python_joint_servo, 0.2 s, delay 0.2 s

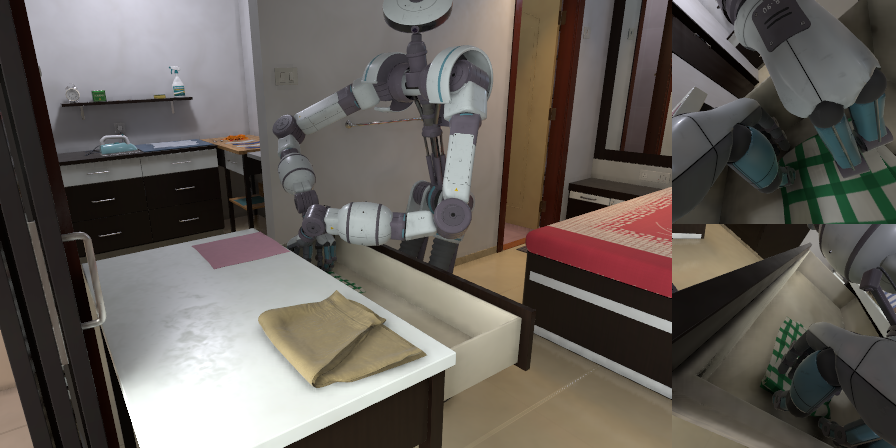R joints 71 45 -107 107 62 -25 -22, 457 -53 714, 10 0 -99, 3 100 0, 31, tips 21 33 153, 30 84 154, 6 84 154. L joints 34 21 -48 92 51 -61 -47, 565 -53 713, 12 1 -99, -10 99 0, 30, tips 21 -33 153, 30 -83 154, 6 -83 154. Torso joints 547. Base. Camera 1290 1363 1394, -51 -81 -30, -84 54 -3
right.servo_j([1.237, 0.791, -1.876, 1.870, 1.077, -0.430, -0.377])
right.gripper.move(0.031)
right.move_thumb(0.021, 0.033, 0.153)
right.move_index(0.030, 0.084, 0.154)
right.move_middle(0.006, 0.084, 0.154)
left.servo_j([0.600, 0.368, -0.832, 1.608, 0.888, -1.056, -0.816])
left.gripper.move(0.030)
left.move_thumb(0.021, -0.033, 0.153)
left.move_index(0.030, -0.083, 0.154)
left.move_middle(0.006, -0.083, 0.154)
torso.move(0.547)
base.move(0.000, 0.000, 0.000)

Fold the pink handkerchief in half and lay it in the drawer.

right.servo_j([1.240, 0.794, -1.879, 1.870, 1.084, -0.428, -0.383])
right.gripper.move(0.050)
right.move_thumb(0.021, 0.023, 0.153)
right.move_index(0.030, 0.093, 0.154)
right.move_middle(0.006, 0.093, 0.154)
left.servo_j([0.600, 0.366, -0.832, 1.607, 0.887, -1.056, -0.815])
left.gripper.move(0.050)
left.move_thumb(0.021, -0.023, 0.153)
left.move_index(0.030, -0.093, 0.154)
left.move_middle(0.006, -0.093, 0.154)
